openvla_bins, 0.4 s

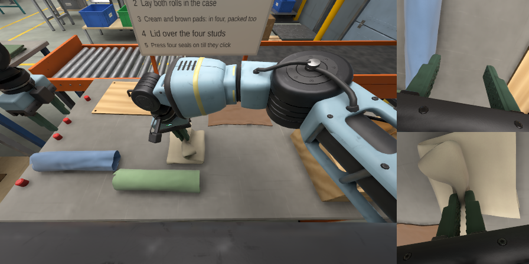R -50 19 506, 32 56 76, -95 19 26, 9. L -443 -41 449, -1 59 81, 0 -81 59, 59. Base. Head 0 53. Camera 478, 0 -60 -80

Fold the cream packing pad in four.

124 136 139 129 131 126 15 128 128 128 128 128 128 137 128 128 128 128 128
